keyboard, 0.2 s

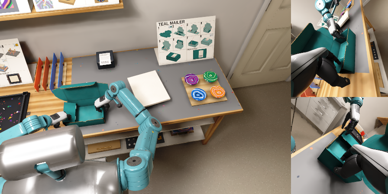R -258 1047 637, -3 100 1, -99 -3 -15, 0, tips 15 36 123, 16 55 123, 7 45 59. L -458 1014 539, -9 98 19, -65 9 -76, 37, tips 15 -9 124, 15 -79 125, 6 -44 74. Base. Camera 1887, 0 82 58, 100 0 0

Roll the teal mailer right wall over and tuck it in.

L> a6 f1 w6 k2 e14 l5 index 0 -3 1
